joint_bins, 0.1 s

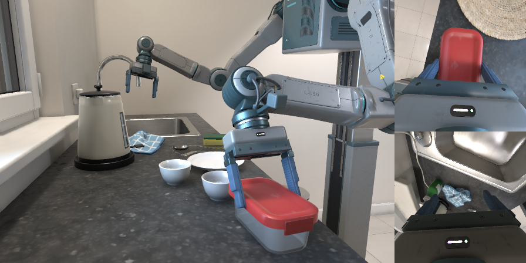R joints 44 8 73 26 -110 71, 721 -249 192, 11 32 -94, -90 -38 -24, 110. L joints 10 35 91 5 -104 -87, 489 588 63, -8 49 -87, 99 16 0, 97. Torso joints 933. Camera 686 1044 279, -15 -97 -20, -99 16 -1

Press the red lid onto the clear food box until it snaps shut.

128 128 128 128 128 128 255 128 128 128 128 128 128 195 128
